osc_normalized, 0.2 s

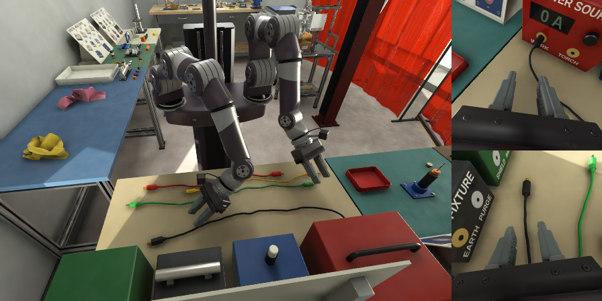R 521 -110 924, 25 -69 -68, -94 -35 2, 36. L 463 320 985, 68 37 -63, 42 -90 -8, 36. Base. Camera 881 -59 1538, -73 9 -68, 13 99 0

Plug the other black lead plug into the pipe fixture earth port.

[0.003, 0.008, -0.016, 0.008, 0.008, -0.004, 0.23, -0.125, -0.086, 0.054, -0.047, -0.015, 0.221, 0.24, 0.000, 0.000, 0.000]
